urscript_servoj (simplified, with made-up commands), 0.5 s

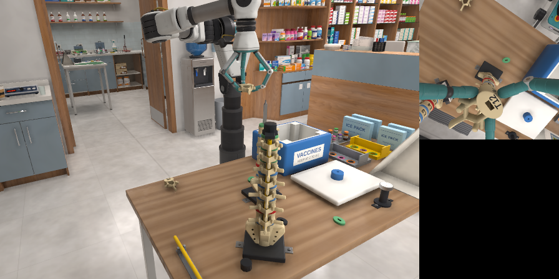R joints 96 63 -83 101 94 -100 -48, 564 -399 353, 1 1 -100, 7 100 1, 31, tips 0 -23 167, 18 10 167, -19 12 167. Torso joints 408. Base. Camera 1259 -1007 566, -78 52 -36, 56 83 -3
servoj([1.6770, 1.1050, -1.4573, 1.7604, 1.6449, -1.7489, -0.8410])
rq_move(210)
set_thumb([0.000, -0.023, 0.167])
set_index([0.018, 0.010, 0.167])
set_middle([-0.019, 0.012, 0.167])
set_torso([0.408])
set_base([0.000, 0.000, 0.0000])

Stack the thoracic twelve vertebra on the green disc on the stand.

servoj([1.7113, 0.9042, -1.4800, 1.5107, 1.6341, -1.7576, -1.2084])
rq_move(231)
set_thumb([0.000, -0.019, 0.165])
set_index([0.014, 0.007, 0.165])
set_middle([-0.015, 0.007, 0.165])
set_torso([0.405])
set_base([0.000, 0.000, -0.0003])
